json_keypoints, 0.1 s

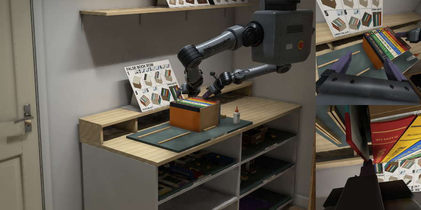R 586 -32 186, 75 10 -65, -17 98 -4, 2. L 436 264 265, 74 -37 -56, -44 -90 0, 94. Base. Camera -1673 2153 911, 76 -60 -24, -62 -78 0
{"right": {"points": [496.2, -43.8, 264.5, 588.0, -42.3, 186.5, 584.4, -20.9, 185.6]}, "left": {"points": [347.2, 307.8, 332.6, 411.0, 212.4, 265.5, 461.6, 314.6, 265.2]}, "base": [0.0, 0.0, 0.000]}

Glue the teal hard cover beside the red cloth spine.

{"right": {"points": [496.2, -43.8, 259.5, 587.9, -41.7, 181.5, 584.5, -21.5, 180.6]}, "left": {"points": [347.3, 307.8, 332.6, 411.1, 212.5, 265.6, 461.7, 314.6, 265.3]}}
